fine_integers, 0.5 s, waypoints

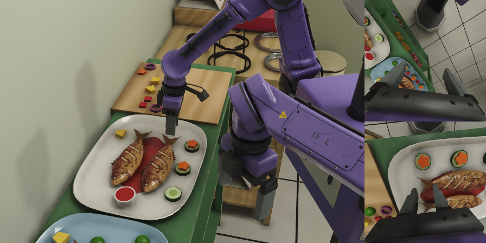R 420 -330 76, 7 2 -100, 35 94 4, 38. L 370 139 266, 0 0 -100, -37 93 0, 94. Base. Camera 589 638 844, -16 -78 -61, -98 21 0
42034,-33029,7603,5467,30263,520,3844,36978,13938,26557,-5989,30812,41,9400,0,0,0

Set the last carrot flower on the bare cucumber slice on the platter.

43571,-53412,7557,1597,29105,654,3844,36980,13973,26564,-5990,30810,53,9400,0,1,1
